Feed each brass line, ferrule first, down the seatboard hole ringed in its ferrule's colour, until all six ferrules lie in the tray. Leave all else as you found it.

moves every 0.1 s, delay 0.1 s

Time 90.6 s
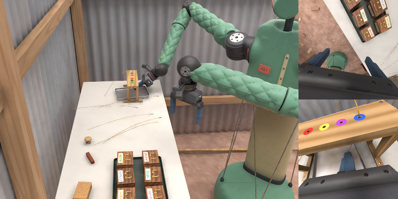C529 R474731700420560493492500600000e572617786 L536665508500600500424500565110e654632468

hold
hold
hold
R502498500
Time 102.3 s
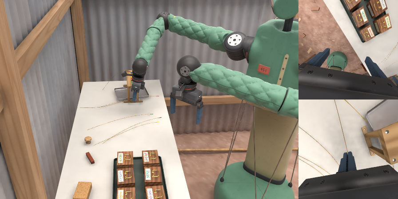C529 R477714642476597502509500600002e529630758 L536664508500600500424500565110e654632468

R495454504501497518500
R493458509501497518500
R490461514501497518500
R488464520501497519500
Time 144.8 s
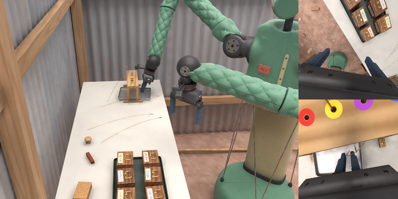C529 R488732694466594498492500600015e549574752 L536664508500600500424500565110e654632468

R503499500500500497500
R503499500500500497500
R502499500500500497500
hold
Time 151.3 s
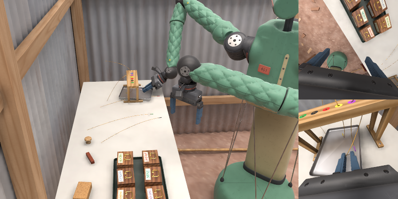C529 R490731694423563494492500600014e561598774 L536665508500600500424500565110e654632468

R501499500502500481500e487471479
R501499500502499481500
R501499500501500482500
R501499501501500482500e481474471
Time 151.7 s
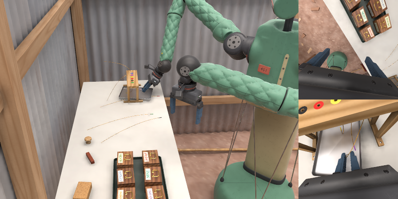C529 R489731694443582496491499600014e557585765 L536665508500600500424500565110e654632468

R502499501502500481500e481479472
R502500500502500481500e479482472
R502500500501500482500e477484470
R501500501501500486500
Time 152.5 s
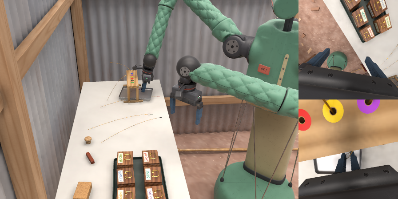C529 R490732694479598498491500600014e547571748 L536665508500600500424500565110e654632468

hold
hold
hold
hold
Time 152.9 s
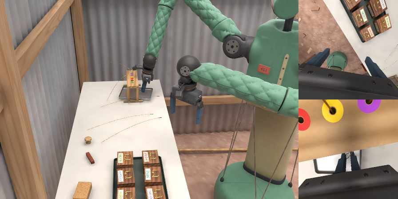C529 R489732694479598498491500600014e547571747 L536664508500600500424500565110e654632468

hold
R502499504500501498508
R502500507500500496500
R501500506500500496500
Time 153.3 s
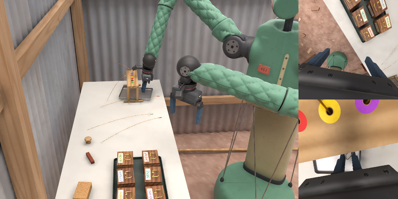C529 R490732696482598498492500600022e546570746 L536664508500600500424500565110e654632468

R502501503
R502501501501500499500
R502502501
R501501500500500500500
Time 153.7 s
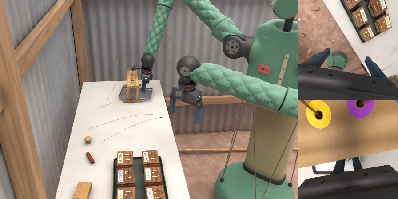C529 R490733696485599499491500600022e545570745 L536664508500600500424500565110e654632468

hold
R501501500500500500492
hold
R501501500500500500492
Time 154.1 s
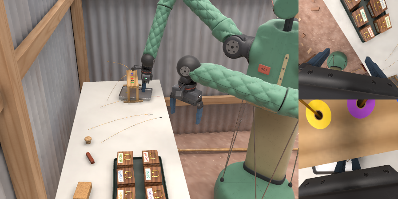C529 R490733696485599499491500600010e545570746 L536664508500600500424500565110e654632468

hold
R501501500500500501496
hold
R502501500500500500497
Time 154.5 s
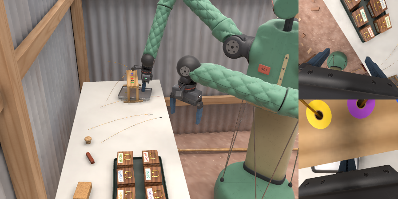C529 R490733696484599499491500600002e545570746 L536665508500600500424500565110e654632468

hold
hold
hold
R501500500499500503500
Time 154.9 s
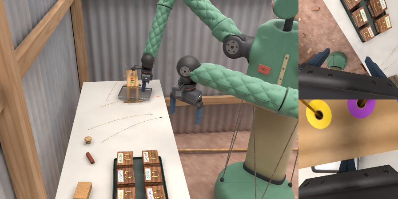C529 R490733696485599499491500600000e545570745 L536665508500600500424500565110e654632468

R502500500499500507500
R502500501499500511500
R502500501499500514500e510521527
R503499501499500516500e513527532
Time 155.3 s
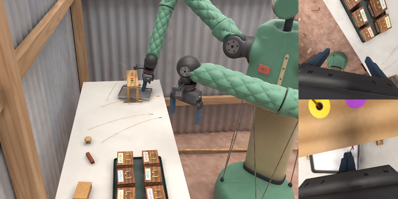C529 R490732697468595498491500600000e550573752 L536665508500600500424500565110e654632468

R503499500498500518500e514531533
R502499499498500519500e511533530
R502499499498500519500e510534528
R502500499498500519500
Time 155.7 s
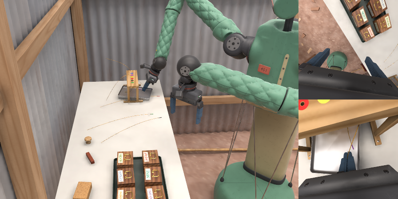C529 R490732697447585496491500600000e558584766 L536664508500600500424500565110e654632468

R503500499498500519500
R503500499498500518500
R503500499498500519500
R503500499498500518500
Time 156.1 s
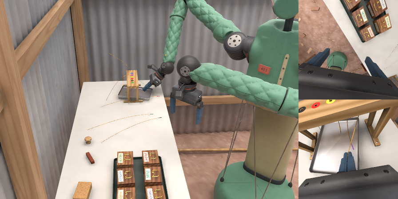C529 R490731697425566494492500600000e564599776 L536664508500600500424500565110e654632468

R503500499499500518500
R503500499499500518500
R503500499498500517500
R502500499498500515500
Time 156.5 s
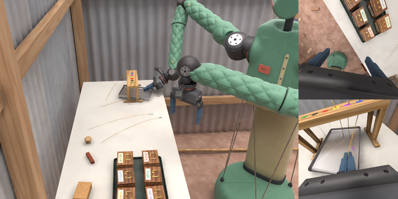C529 R491731697411544493492500600000e562609779 L536665508500600500424500565110e654632468

R502501499499500512500
R502501499499500508500
hold
hold
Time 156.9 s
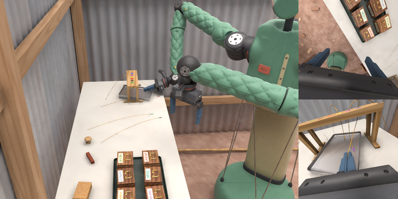C529 R491731697405532492492500600000e558614778 L536665508500600500424500565110e654632468

R503501500
R502501500500500498500
R502500500501500495500
R501499500501500493500
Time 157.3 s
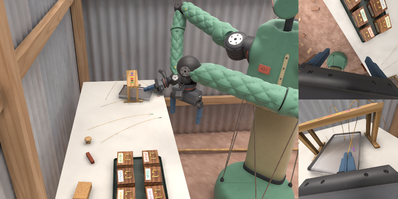C529 R491731697407536493492499600000e559613778 L536665508500600500424500565110e654632468

R501498500500499491500
R502498499500499491500
R502497499500500493500
R501497500500500495516
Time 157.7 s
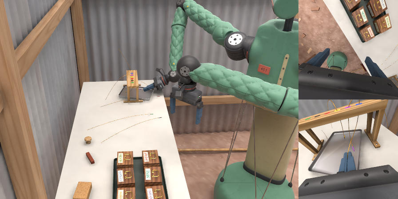C529 R491730696411545493492500600000e562609779 L536664508500600500424500565110e654632468

R501497500
hold
hold
R501498500501500499500
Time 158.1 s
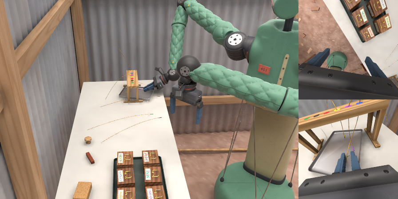C529 R491730696412547492491500600016e563608779 L536664508500600500424500565110e654632468

R501498500501500495500
R501499501501500490500
R501498501501500486500
R501498501501500483500
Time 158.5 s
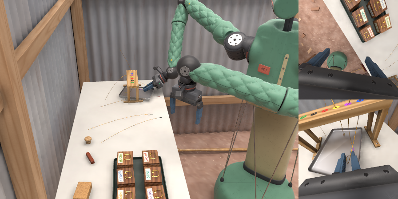C529 R491730697419559493492500600016e564602778 L536664508500600500424500565110e654632468

R501499500502500482500
R501499500502500482500
R501499500501500482500
R501499500501500482500
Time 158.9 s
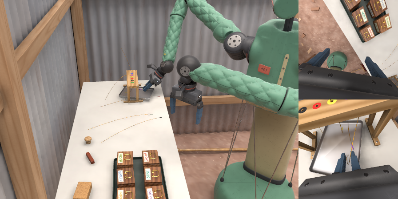C529 R491731697438578495492500600016e562590772 L536665508500600500424500565110e654632468

R501499500502500482500
R502499500502500482500e475471465
R502500500501500482500e475475465
R501500501501500482500e474477462
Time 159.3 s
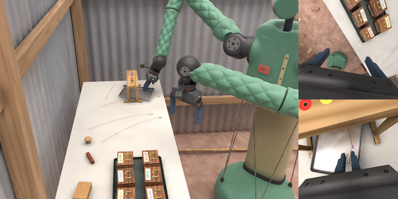C529 R491731697461592497491500600016e554577758 L536665508500600500424500565110e654632468

R501500501502500483500e474481463
R502500500501500485500e476488468
R502499500501501488500
R501498500500501493500
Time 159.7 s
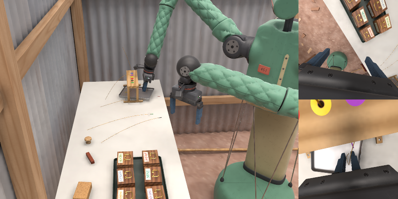C529 R491732697482598499492500600016e547569746 L536665508500600500424500565110e654632468

R502498500500500497500
hold
hold
hold
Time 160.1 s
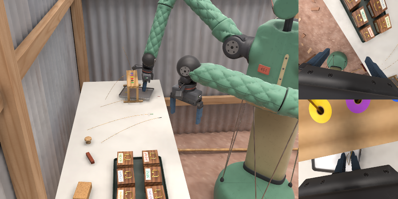C529 R491731696484599499492500600016e546568744 L536664508500600500424500565110e654632468

R502487500500500504500
R503475501499500509500
R503466503499500514500e527487513
R503465505498500517503e533493522
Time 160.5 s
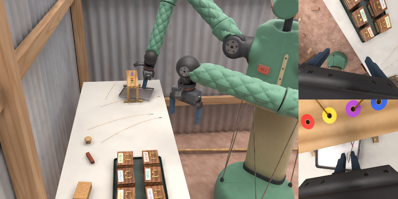C529 R491723697473596498492500600016e555563747 L536665508500600500424500565110e654632468

R501469507498500519503e533502528
R499474508498500519503e531511531
R497478508499500519500e527517532
R496481509499500519500e523520529
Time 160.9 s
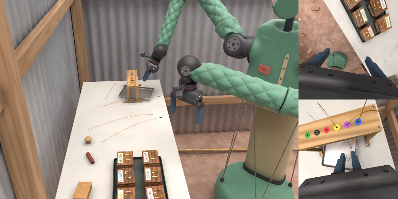C529 R491712700448585496492500600019e572565761 L536664508500600500424500565110e654632468

R496483509499500519500e520521526
R496484509498500520500e518524525
R495484509498500520500e519531529
R495486509499500519500e518537531
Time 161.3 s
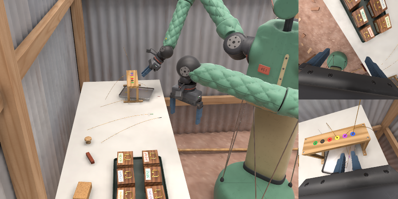C529 R488705704426567494492500600019e583574773 L536665508500600500424500565110e654632468

R494488509499500519500e513537527
R492490509498500519500e509539524
R491492508498500519500e506542522
R489494507499500519500
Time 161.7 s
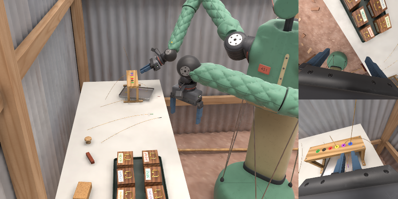C529 R484701708409541492492500600019e591590784 L536665508500600500424500565110e654632468

R485497505499500519500
R482500503498500518500
R477501502499500515500
R474502501499500511500
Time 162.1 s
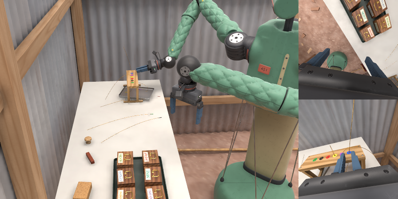C529 R476702709402520492491500600019e588608790 L536664508500600500424500565110e654632468

R475501499499500507500
R479500499500500503500
R489499499
R498498500
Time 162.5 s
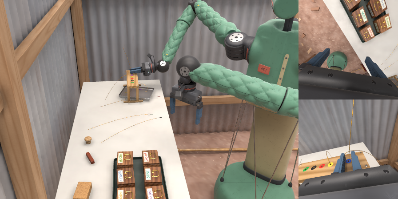C529 R467703709401514491491500600019e582613789 L536665508500600500424500565110e654632468

hold
R502498501500500500497
hold
R501499500
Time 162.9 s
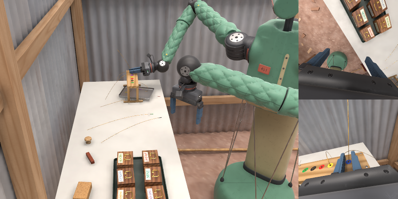C529 R467703709401514491491500600016e582613789 L536664508500600500424500565110e654632468

R501499500500500500497
R501498500
R501498500500500500497
hold
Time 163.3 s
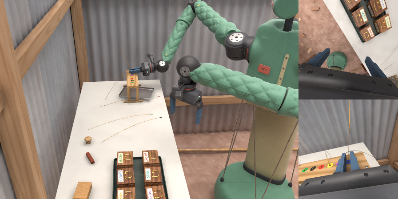C529 R467703709401514491491500600010e582613789 L536665508500600500424500565110e654632468

R502498500500500500497
hold
R501498500500500500497
hold
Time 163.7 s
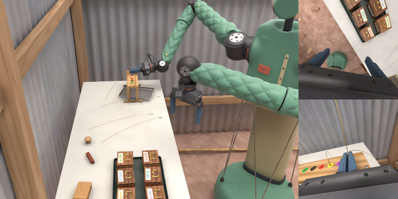C529 R467703709401515491491500600000e582613789 L536664508500600500424500565110e654632468

R501498501
R501497501
R499490501
R497483502
